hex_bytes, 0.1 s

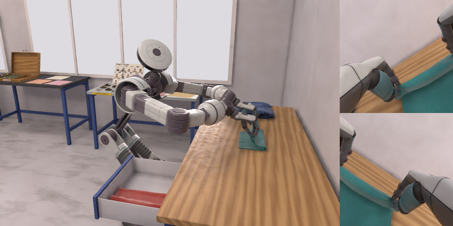R 530 688 1671, 32 94 -9, 91 -34 -25, 0, tips 22 45 153, 31 63 155, 6 62 155. L 590 688 1892, 33 94 -9, -91 34 24, 0, tips 21 -44 153, 29 -65 155, 7 -62 154. Base. Camera 1587, 0 31 95, 100 0 0

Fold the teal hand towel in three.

801778818800800800FFF8008008008008008008008008007FE88181B800800800FFF800800800800800800800800800800800800
